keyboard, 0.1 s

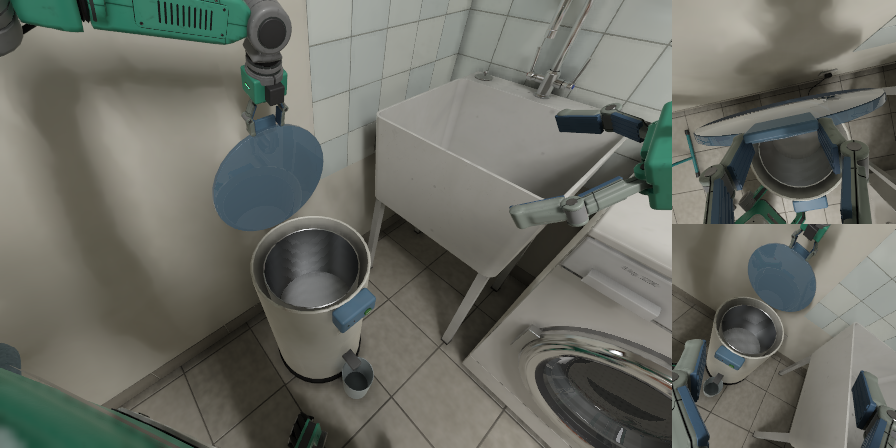R 209 175 247, -56 55 62, 56 -31 77, 116. L -158 313 603, -19 95 25, 78 -1 63, 59. Base. Camera 1275, 0 73 69, 100 0 0

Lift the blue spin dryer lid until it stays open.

L> x5
